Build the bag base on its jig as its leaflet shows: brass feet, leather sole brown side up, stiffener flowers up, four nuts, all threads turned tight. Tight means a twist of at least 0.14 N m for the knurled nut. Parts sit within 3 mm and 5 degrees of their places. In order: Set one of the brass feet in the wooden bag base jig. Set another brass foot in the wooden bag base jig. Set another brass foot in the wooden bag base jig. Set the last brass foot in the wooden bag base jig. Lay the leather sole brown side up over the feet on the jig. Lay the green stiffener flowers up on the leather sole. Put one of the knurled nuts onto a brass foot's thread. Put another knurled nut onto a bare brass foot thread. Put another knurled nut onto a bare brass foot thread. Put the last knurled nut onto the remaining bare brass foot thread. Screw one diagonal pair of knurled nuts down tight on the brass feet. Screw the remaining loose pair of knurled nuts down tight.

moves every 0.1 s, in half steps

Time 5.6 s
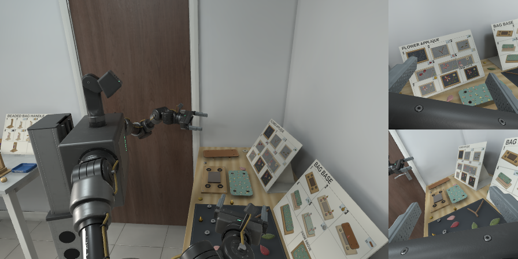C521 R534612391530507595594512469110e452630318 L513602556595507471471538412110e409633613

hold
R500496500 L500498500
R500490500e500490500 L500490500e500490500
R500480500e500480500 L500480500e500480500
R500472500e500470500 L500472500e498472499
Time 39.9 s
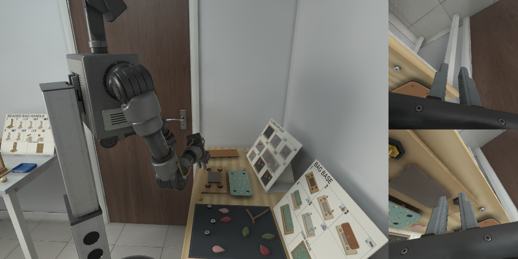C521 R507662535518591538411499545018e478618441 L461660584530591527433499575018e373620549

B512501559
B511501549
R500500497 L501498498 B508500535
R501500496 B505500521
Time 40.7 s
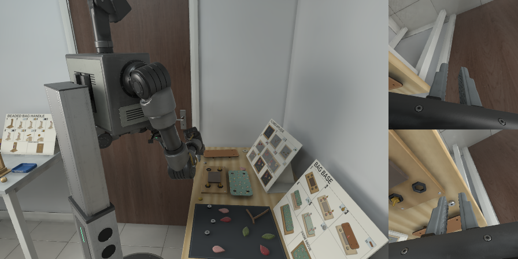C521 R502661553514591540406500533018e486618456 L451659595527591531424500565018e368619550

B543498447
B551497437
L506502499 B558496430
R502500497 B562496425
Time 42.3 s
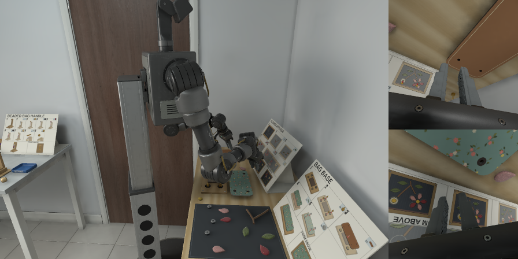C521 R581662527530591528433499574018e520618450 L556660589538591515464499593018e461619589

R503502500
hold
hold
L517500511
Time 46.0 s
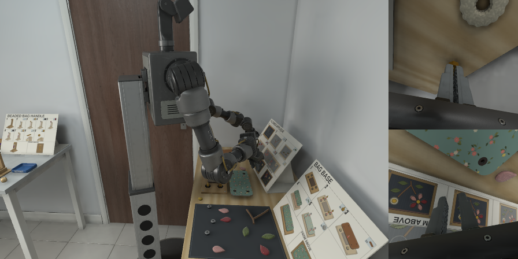C521 R581662527530591528433499574018e520618450 L610676623543589514470499596003e519593600

L500476500
L497454498
L481438485498504499500
L459438468498508499500e425546517
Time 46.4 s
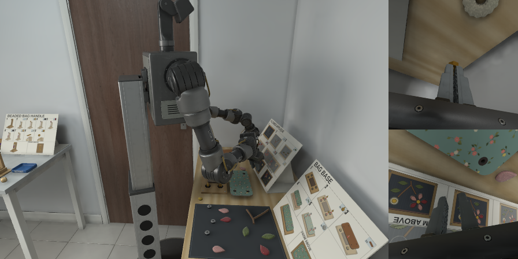C521 R582662527530591528433499574018e520618450 L608666621544589513472500596003e512597602

L432458447501512498500e407556508
L415482433502516497500
L405500423501520496500
L404502425501520496500
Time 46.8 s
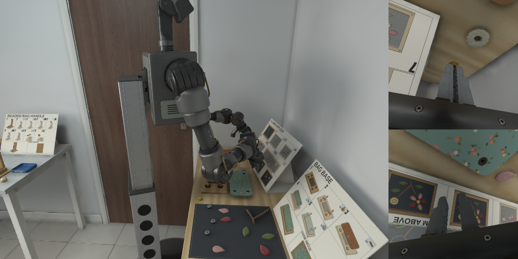C521 R581662527530591528433499574018e520618450 L591662608547588509483499598003e493608603

L405502423501520498500
L405502423501520498500
L407502424500518500500
L404502422500518500500
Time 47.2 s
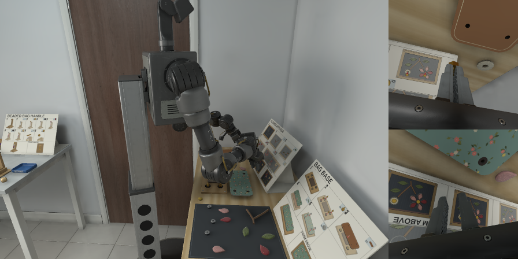C521 R581662527530591528433499574018e520618450 L573662593549587504495498600003e474615599

L404502422502520501500
L405502423502520501500
L405502423499520502500
L404502422499520502500e417498499
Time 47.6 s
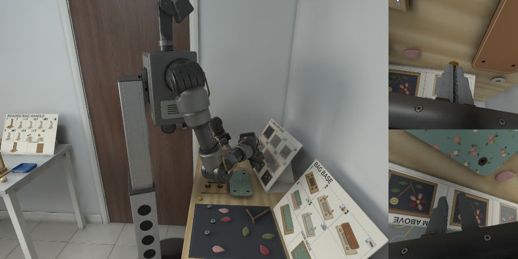C521 R581662527530591528433499574018e520618450 L556662580549587499507497600003e456617596

L404502422499520502500
L405502423500520503500
L405502423499520504500
L407502424499520504500
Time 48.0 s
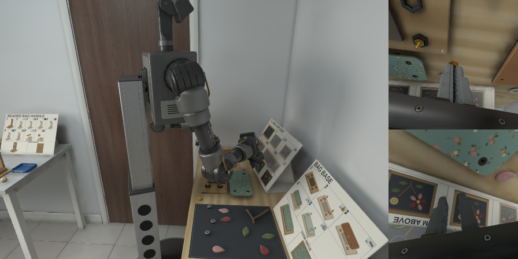C521 R581662527530591528433499574018e520618450 L534662563546588491522498597003e441616597

L407504424498520503500
L412508431498518503500
L434522448498514503500
L462534470
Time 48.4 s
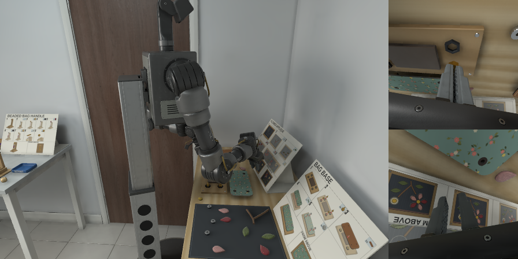C521 R581662527530591528433499574018e520618450 L519665551543589485533500594003e428612596

L486530489
hold
hold
hold
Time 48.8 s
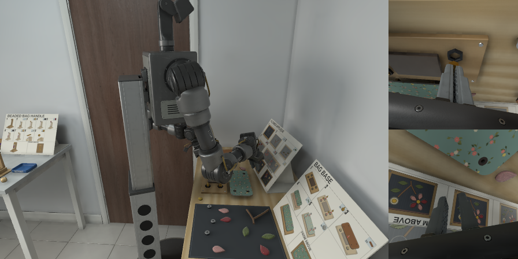C521 R582662527530591528433499574018e520618450 L518668550543589485533500594003e426612595

L497508500500502500500
L497516500
L497520500501502498500
L497516500
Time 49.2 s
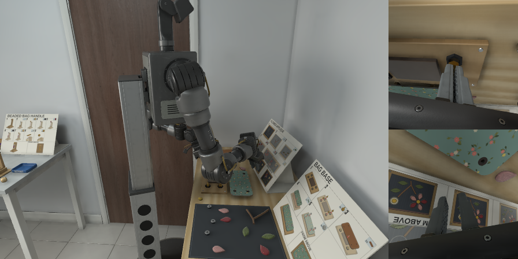C521 R581662527530591528433499574018e520618450 L517671550543589485534500594003e426612595

L497512500
L500510500
L500508500
hold
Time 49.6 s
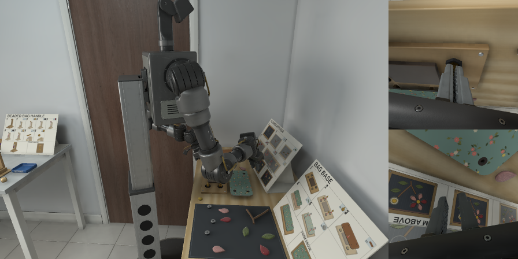C521 R581662527530591528433499574018e520618450 L517673550543589485534499594003e426612595

hold
R488498480500502500500 L500500500502500501515
R472494458499506502500 L500496500
R453492430499508502500 L500480500
R442490416499510502500 L497462500
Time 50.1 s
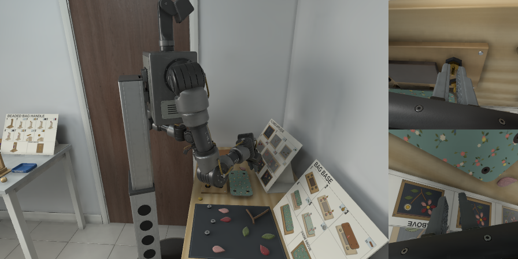C521 R577661520531591527436499576018e514620445 L517671550543589485534499594018e426612595

R435490405499512502500 L493446509499496502500
R434490402499514502500 L486444517500490503500
R433490401499514502500 L481466531499484504500
R433490401499512502500 L476494534499482504500
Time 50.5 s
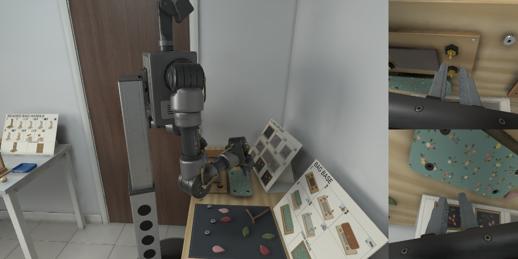C521 R565659503532592524442499581018e495621433 L515662552542590487530500595018e423610597

R431490400497512500500 L483506528500488503500
R433490401497514500500
R435490401499514502500e401474445
R439490403499512502500e387470469
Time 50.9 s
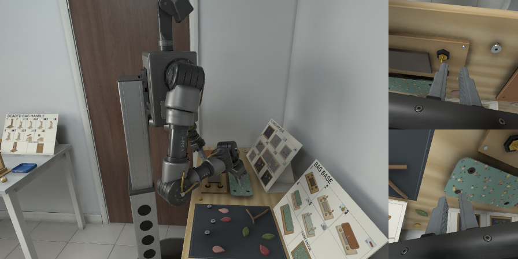C521 R550657481533592520450499587018e476617419 L513662556542590490524500597018e421609598

R447492422499510502500e402470479
R460492443497508500500e433472478
R479496468e462484490
hold
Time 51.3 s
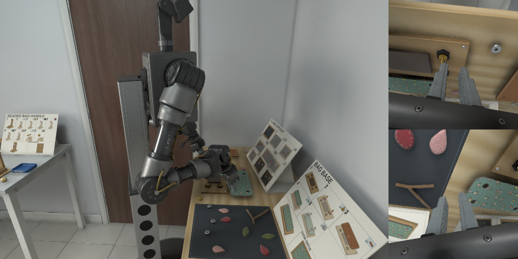C521 R541655469534592518455500589018e461612416 L513662556542590490524500597018e421609598

hold
hold
hold
B496500504
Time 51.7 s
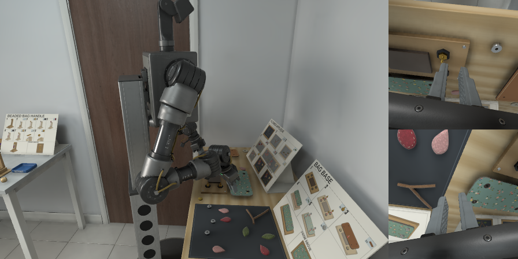C521 R542655469534593517455500589018e461612416 L513662556541590490524500597018e421609598

B486500517
B471499534
B457499545
L488496499 B448498552
